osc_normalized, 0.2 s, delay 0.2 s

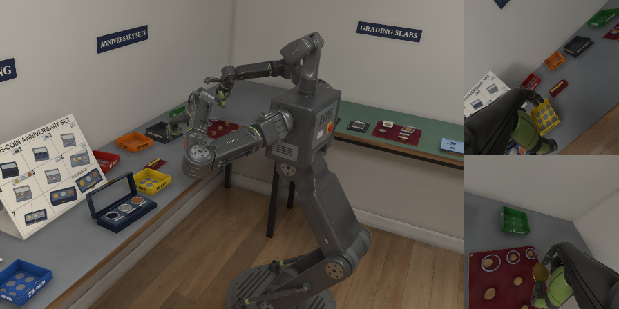R 580 -270 138, -4 -7 -100, 77 -64 1, 22, tips 16 21 107, 17 71 108, 6 45 63, -10 43 56, -22 42 51. L 382 279 202, -1 0 -100, -100 0 1, 77, tips 15 -1 125, 24 -93 125, 6 -93 125, -10 -40 66, -22 -39 60. Base. Camera -612 1521 944, 47 -76 -45, -83 -55 6

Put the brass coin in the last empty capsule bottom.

[0.002, 0.009, 0.001, 0.000, 0.000, 0.000, 0.87, 0.000, 0.000, 0.000, 0.000, 0.000, 0.000, 0.000, 0.000, 0.000, 0.000, 0.000, 0.000, 0.000, 0.000, 0.000, 0.003, 0.009, -0.003, 0.000, 0.000, 0.000, -0.59, 0.000, 0.000, 0.000, 0.000, 0.000, 0.000, 0.000, 0.000, 0.000, 0.000, 0.000, 0.000, 0.000, 0.000, 0.000, -0.009, 0.169, 0.098]
